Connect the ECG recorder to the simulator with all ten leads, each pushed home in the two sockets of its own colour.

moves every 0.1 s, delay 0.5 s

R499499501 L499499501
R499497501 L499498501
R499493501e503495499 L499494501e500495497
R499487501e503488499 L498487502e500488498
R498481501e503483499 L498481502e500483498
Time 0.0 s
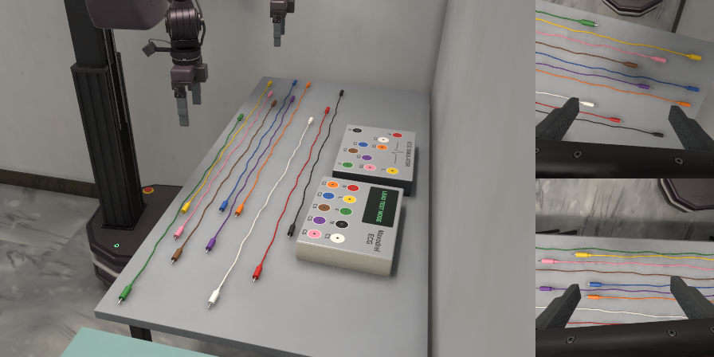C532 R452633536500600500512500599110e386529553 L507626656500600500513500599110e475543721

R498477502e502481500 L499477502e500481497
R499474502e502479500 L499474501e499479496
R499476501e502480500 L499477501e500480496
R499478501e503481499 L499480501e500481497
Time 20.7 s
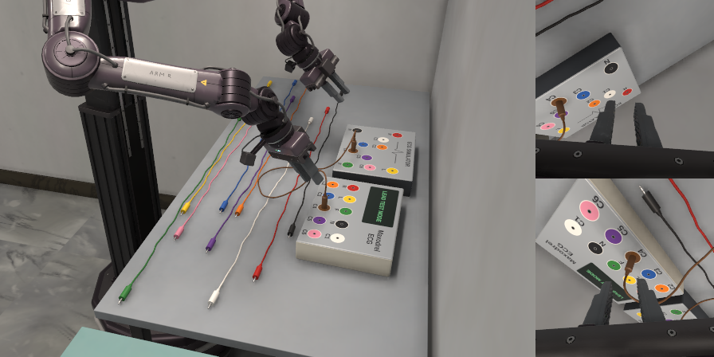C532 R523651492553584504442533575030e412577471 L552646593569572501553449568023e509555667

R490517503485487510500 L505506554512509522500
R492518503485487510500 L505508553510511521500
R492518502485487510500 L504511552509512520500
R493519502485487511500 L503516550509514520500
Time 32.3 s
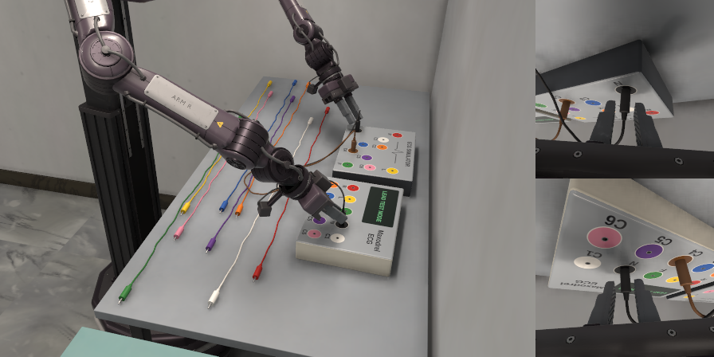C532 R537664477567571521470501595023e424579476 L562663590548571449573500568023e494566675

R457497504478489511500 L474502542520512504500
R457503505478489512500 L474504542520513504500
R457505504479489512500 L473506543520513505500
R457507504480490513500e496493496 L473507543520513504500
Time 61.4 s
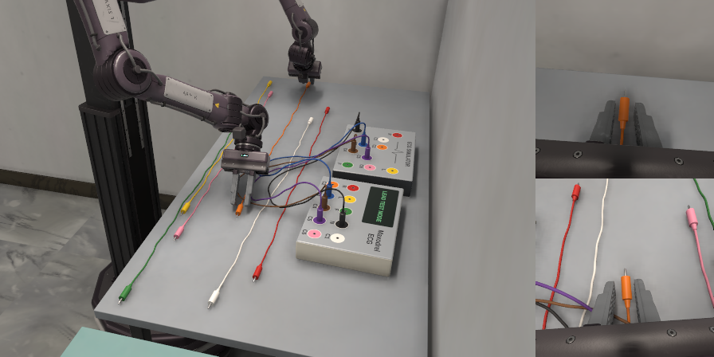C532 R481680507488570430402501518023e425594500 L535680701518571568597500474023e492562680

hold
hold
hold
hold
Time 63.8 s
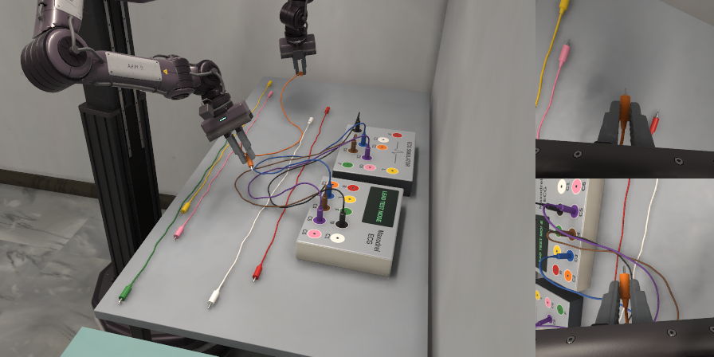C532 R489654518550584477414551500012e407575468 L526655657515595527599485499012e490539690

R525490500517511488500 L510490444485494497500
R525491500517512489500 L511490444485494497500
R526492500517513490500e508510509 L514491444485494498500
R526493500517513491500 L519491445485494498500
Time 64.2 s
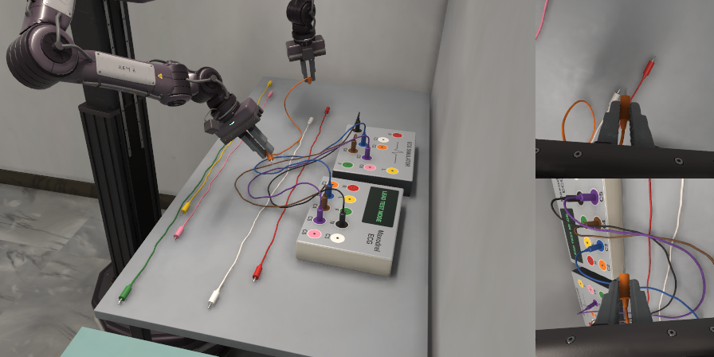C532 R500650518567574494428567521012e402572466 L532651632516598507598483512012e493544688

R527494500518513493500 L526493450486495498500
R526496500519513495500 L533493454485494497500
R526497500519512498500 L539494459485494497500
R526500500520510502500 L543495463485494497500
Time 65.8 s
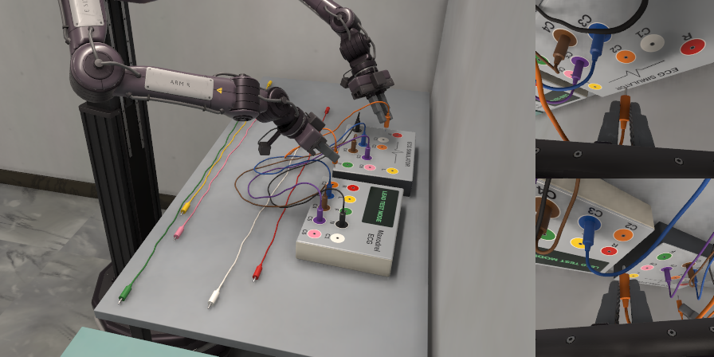C532 R538652518569570520471502596012e418585481 L577653564536571440585500552012e502574657

hold
R498510499 L496508499
R497520499 L494518499
R497522500 L495522499
R499518500 L497518500
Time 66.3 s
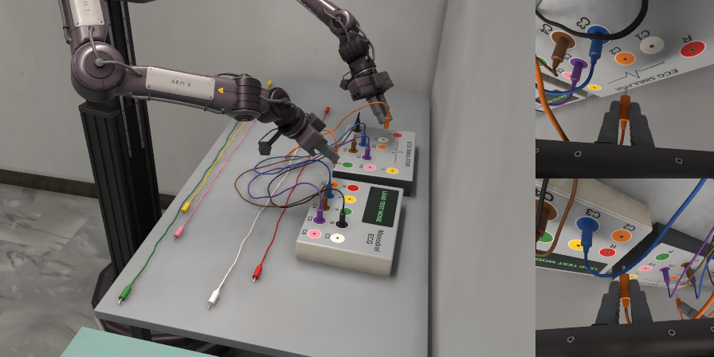C532 R538652518568570521470500595012e419585481 L577653565537571440585499552012e502574656

R498516500 L499514501
R498511500e507500503 L499510500
R499507500 L499507500
R499505499 L498505500
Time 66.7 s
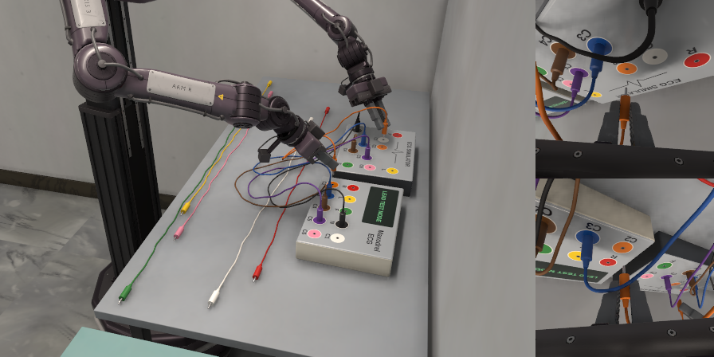C532 R537658518568570521470500595012e419586482 L576658564537571440585500552012e501576655

R498503500
hold
R499501500500500501500 L498501500500500501500
hold
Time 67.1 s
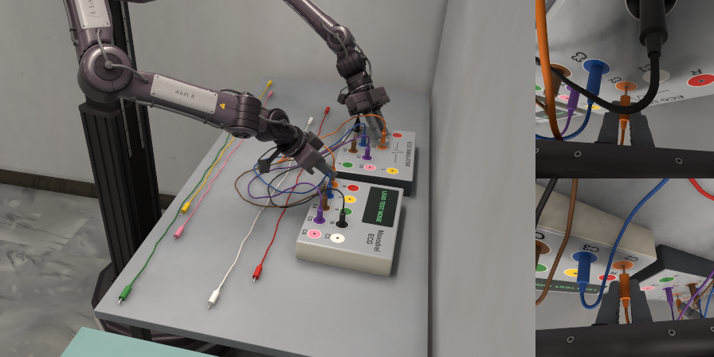C532 R537664518568570521470501595012e421587485 L576664564537571440585499552012e501578651

R498502500 L498501500
R498507500 L498506500
R498512499500500501500 L498512500501500501500
R497513499 L497513501
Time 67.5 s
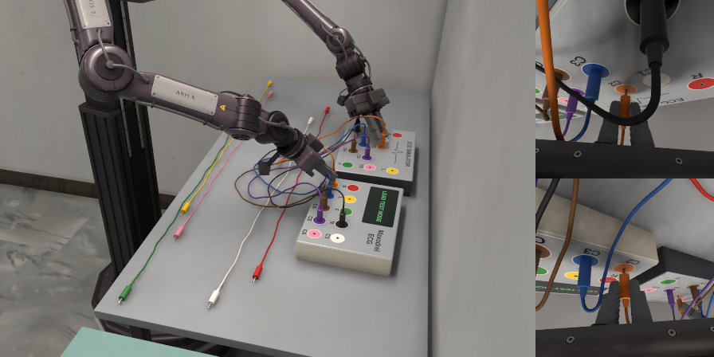C532 R537665518569570521470501596012e421587485 L576665564538570440585499552012e501579651

R496514499499500502500 L497514501502500501500
R496514499499500503500 L497514502
R495516499499500504500 L496515502503500502500
R495517498 L496516502
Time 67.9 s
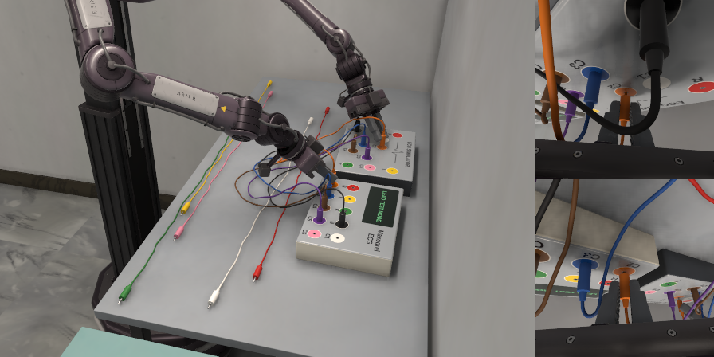C532 R537667518568570521470501596012e422587485 L576666564537570439585500552012e501579650

L496517503
L496517503504501503500
hold
hold
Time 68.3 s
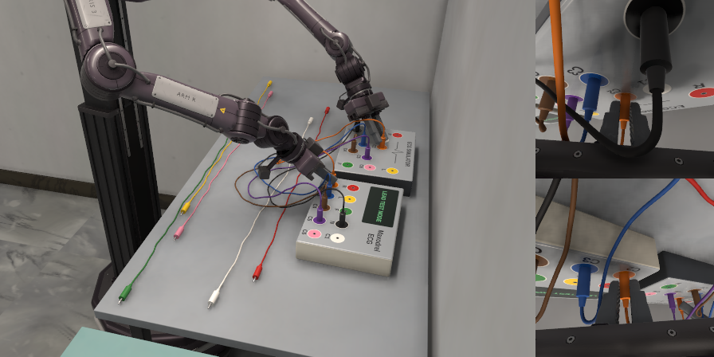C532 R537668518569569521471501596012e423588487 L576668564538569439585500553012e501580647

R497509499499500504500 L497508501503500502500
R498502499499500502510 L498501500502500502511
R498500499 L498499500501500501500
hold
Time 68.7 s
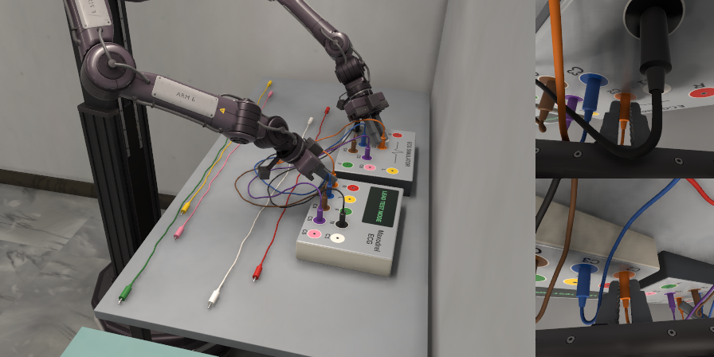C532 R537668518569569521470501596012e423588487 L576668564538569439585499552012e501580647

hold
hold
hold
R498497500 L498497500
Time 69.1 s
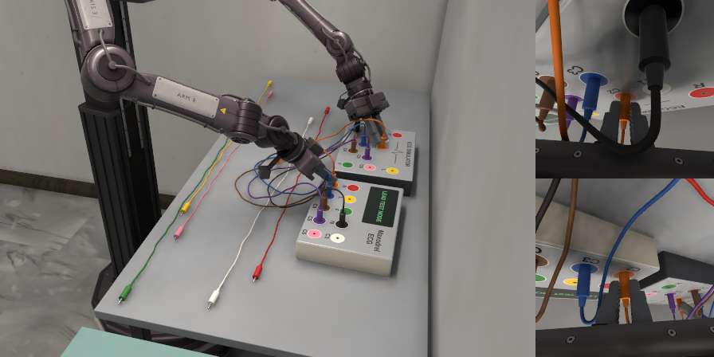C532 R538668518569570521470501595012e422588486 L576668564537570439585500552012e501580648

R495489499 L497489503
R491478497 L495479507501501500500
R484464494497497503500 L490465513503504501500
R476455491494495506500 L484456517506508502500
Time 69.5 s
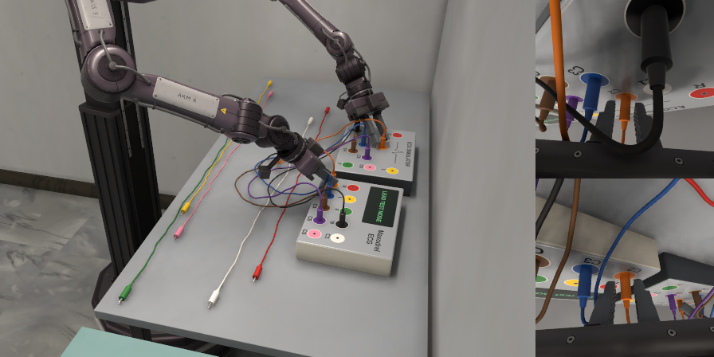C532 R537668517568570520470501596022e422588486 L576668564537570440585500552023e500580649

R467459483491493509500 L475460522510512502500
R459472476489491511500 L466470525512514501500
R455486470488490512500e488475474 L458484526512515500500
R452497467488490512500 L453496526513515499500
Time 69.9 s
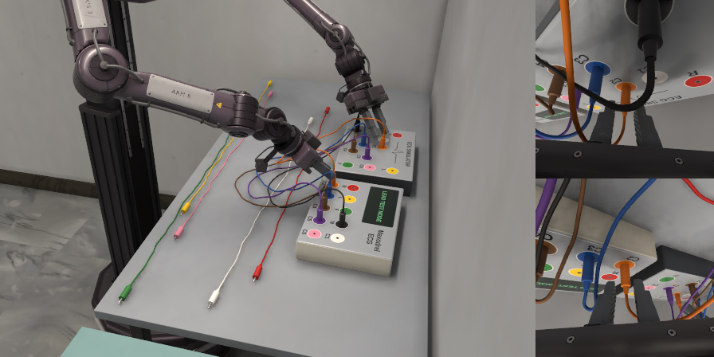C532 R535661517567571520470501595022e419587483 L575661566536571440586499551023e500578653

R451503466488489513500 L451503527514514497500
R451504466488489513500 L451504526514513495500
R451505466488490512500 L451505527514511493500
R451505467488491512500 L452504526514509491500e492481517
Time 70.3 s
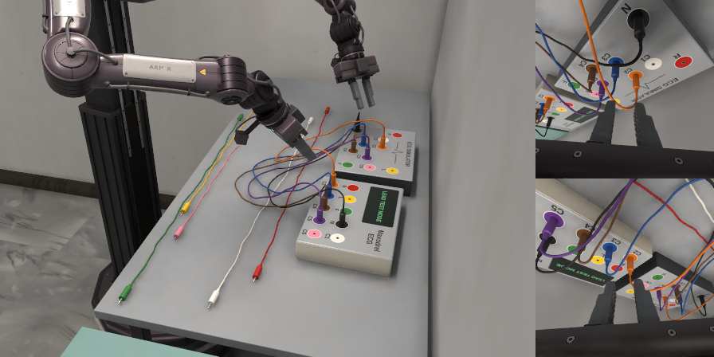C532 R520646508555582516459510590022e411578471 L563646576525580446594494535023e501567668

R451505467488490512500 L451504526514507490500
R452504466488490512500 L452504526515505490500
R452505466488490512500 L451505526516503491500
R452506467488490512500 L452506526517501492500
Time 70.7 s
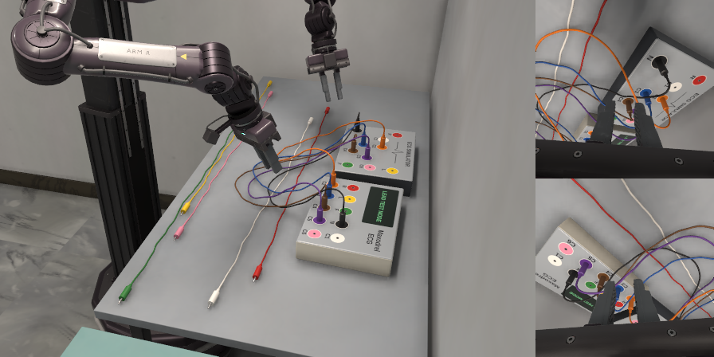C532 R499647494537593507443517580022e405568463 L542647588520589459598484513023e497558678

R452509468488490512500 L453509526519499495500
R453512468488491512500 L453513526519498499500
R454517469487491512500 L455518525519499503500
R457522470487490512500 L457523524518500506500
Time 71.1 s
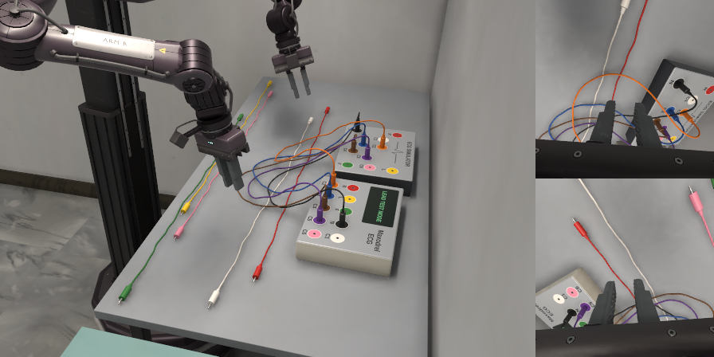C532 R478649479520598494428519567022e397560459 L521649599531593478595468498023e492551685

R458526471488490512500 L458526523517501508500
R459526472488491511500 L459528523517502510500
R461524475488491511500 L462527522516503512500
R467521478488490511500 L467523520514503512500
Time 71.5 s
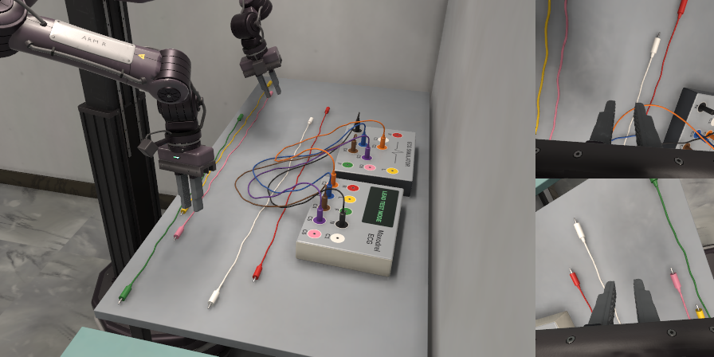C532 R458653465504597478416516552022e391554457 L500653611535594504593466489023e489555685

R476516484490492510500 L476517514512503510500
R485510491492494507500 L485511509509502508500
R494504496 L493505505505501505500
R498500500499499501500
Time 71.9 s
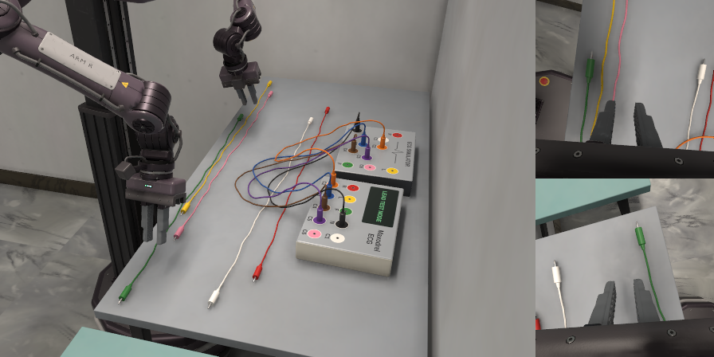C532 R440665452492591460407508537022e387554457 L483665620523593527596482480023e476572681

L500500501
hold
hold
hold
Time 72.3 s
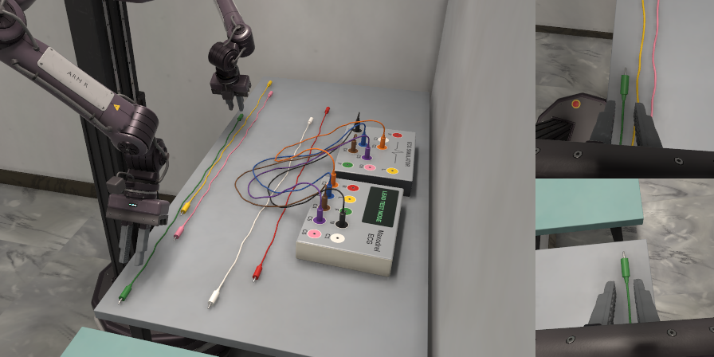C532 R430671445486584447403500526022e388557459 L473671625511590541597500475023e456583675

L499500501
R500500502 L499501502
hold
hold
R500499501
